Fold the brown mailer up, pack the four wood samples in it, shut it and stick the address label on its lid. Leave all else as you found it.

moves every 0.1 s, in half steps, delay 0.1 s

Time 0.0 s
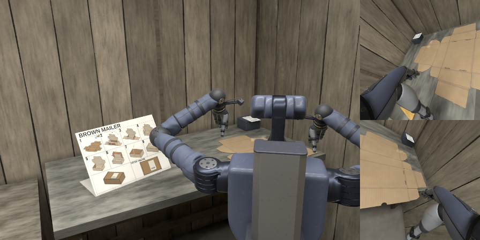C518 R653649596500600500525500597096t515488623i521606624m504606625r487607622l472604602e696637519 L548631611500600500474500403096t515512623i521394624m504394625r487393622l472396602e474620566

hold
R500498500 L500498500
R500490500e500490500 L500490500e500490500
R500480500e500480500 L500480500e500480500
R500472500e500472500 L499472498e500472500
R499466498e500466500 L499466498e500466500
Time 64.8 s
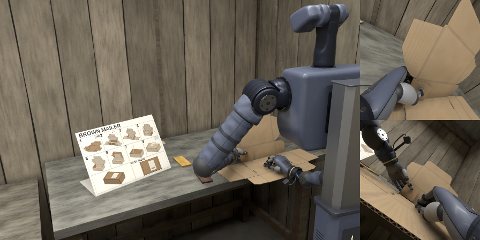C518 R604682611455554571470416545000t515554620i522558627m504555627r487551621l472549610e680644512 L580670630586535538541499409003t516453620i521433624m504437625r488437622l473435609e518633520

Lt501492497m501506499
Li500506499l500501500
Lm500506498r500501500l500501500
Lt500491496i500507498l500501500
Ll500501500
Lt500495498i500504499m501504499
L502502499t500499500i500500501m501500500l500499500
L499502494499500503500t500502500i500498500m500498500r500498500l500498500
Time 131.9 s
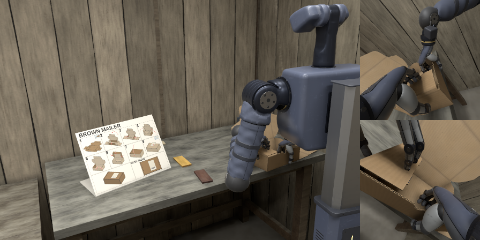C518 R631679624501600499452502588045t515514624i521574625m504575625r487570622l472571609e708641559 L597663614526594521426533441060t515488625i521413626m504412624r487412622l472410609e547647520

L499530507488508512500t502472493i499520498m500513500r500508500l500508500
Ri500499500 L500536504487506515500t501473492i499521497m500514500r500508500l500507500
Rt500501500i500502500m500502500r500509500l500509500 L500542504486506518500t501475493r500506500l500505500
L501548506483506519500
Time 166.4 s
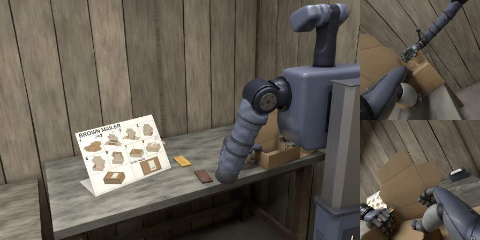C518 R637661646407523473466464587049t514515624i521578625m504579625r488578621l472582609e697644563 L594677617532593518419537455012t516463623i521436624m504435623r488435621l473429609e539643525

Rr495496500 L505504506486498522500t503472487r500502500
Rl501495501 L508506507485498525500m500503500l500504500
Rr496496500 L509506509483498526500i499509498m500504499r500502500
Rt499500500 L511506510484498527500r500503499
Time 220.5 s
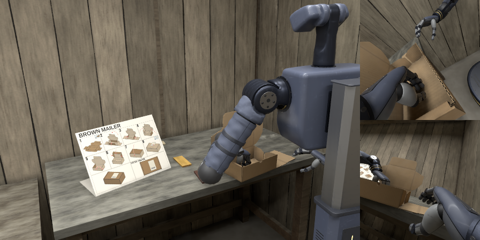C518 R643677605423552537470419551069t515505624i521589625m504589625r488590622l473589609e702638509 L572679600508599506416510447009t515465625i521441625m504440625r487440621l473438610e523636512

R517542494529512486500e493502499
R514546498528512485500e489506505 Lt500502500
R509552505525510488500e485514520
R492566521516506497500e489526556 Lt500503500
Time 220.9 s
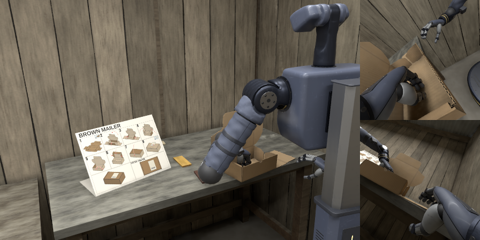C518 R647686604433549555466413535069t515505624i521589625m504589625r488590622l473589609e699640511 L572679600508599506416510447009t515465625i521441625m504440625r487440621l473438610e523636512

R482576537507502501500e492530583
R488552530503500501500e496520562
hold
hold
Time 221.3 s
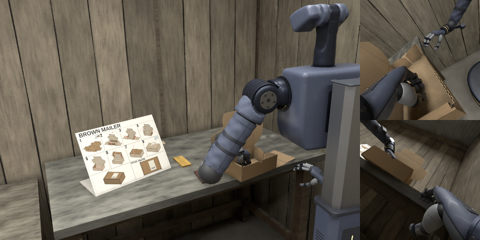C518 R644698609433545560467410530069t515505624i521589625m504589625r488590622l473589609e698644523 L572679600508600506416510447010t516466624i521441625m504440625r487440621l473438610e523636512

hold
L504476505499496498500t500507501i500495500m500496500r500496500l500496500
R500502504 L509430514499492498500t500516501i500489500m500489500r501490500l500492500
L508398518502490499500t500511500r500490500l500492500
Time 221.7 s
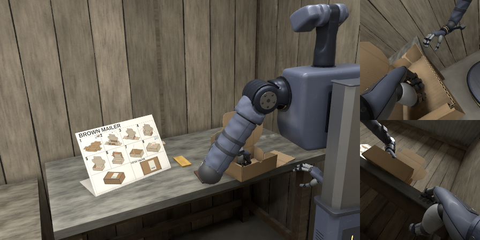C518 R644698609433545559467411530069t515505624i521589625m504589625r488590622l473589609e698644522 L573675601509599505417510445017t515470625i521438625m504438625r487438621l473435610e522636514

L504398509500490500500t500505499l500493500
L481424487498496501500t500499499
L455458466497502504500r500499500
L433482447497506504500
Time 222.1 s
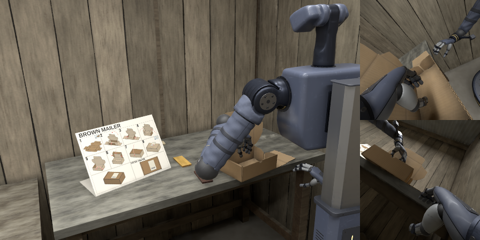C518 R645698610433545559467411530069t515505624i521589625m504589625r488590622l473589609e698644522 L570656600507600505420509441032t515477624i521430625m504430625r487429621l473427610e517631514

L426500440495508504500
L446534455496506506500
L472568478496504506500
L490592493494502507500
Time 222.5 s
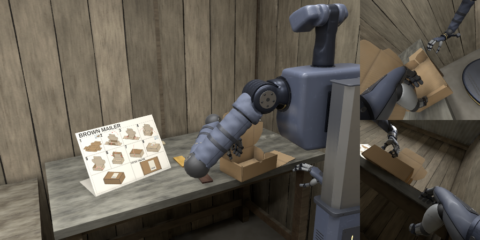C518 R644698609433545559467411530069t515505624i521589625m504589625r488590622l473589609e698644522 L557660589504600503417505445032t515477624i521430625m504430625r487429621l473427610e511625503

L500596500494500507500t500496500i500504500m500504500r500504500l499503500
L500564500i500505500m500505500r500505500l499504500
L499526498t500496500i500505500m500505500l500504500
Lt500496500i500505500m500505500r500505500l500506500
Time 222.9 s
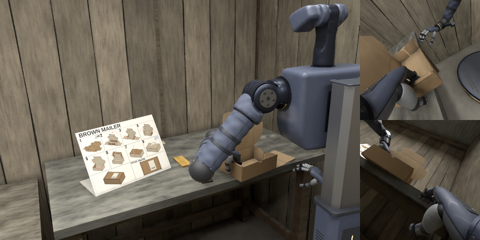C518 R644698610433545559467411530069t515505624i521589625m504589625r488590622l473589609e698644522 L556676589500600500416500445025t515473624i521434625m504434625r487433621l472430610e515629502

L502502499i500505500m500505500r500505500l500506500
Lt500497500i500505500m500505500r500505500l500506499
Lt500497500i500505500m500505500r500505500l500506499
Lt500496500i500505500m500505500r500505500l500506500
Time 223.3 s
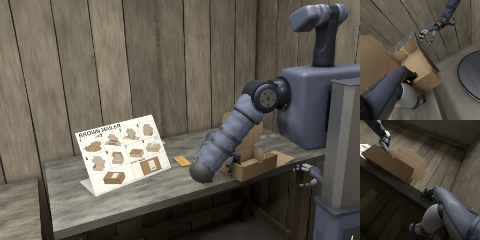C518 R644698610433545559467411530069t515505624i521589625m504589625r488590622l473589609e698644522 L557676589500600500416500445015t515470624i521440626m504440626r487439621l472437609e515629502

L498500501500502500500t500496500i500506500m500506500r500505500
L495500498500512500500t500496500i500506500m500506500r500505500l500505500
L492500497500524500500t500499499i500502499m500501499r500507500l500506500
L489500496500528500500t501488496i499506497m500502498
